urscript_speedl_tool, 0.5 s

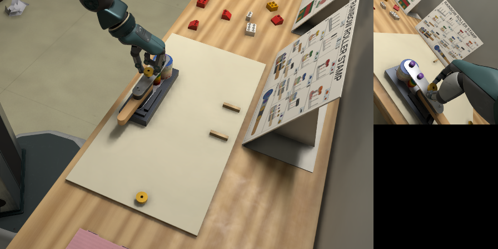R -37 646 694, 0 100 0, 99 0 -13, 10, tips 15 29 124, 15 64 125, 7 44 63. Base. Camera 763, 7 78 63, 100 -10 0

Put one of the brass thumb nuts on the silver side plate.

speedl(in_tool([-0.001, -0.002, 0.019, 0.00, 0.00, 0.00]), a=5)
rq_move(255)
set_thumb([0.000, 0.000, 0.000])
set_index([0.000, 0.000, 0.000])
set_middle([0.000, 0.000, 0.000])
set_base([0.000, 0.000, 0.000])
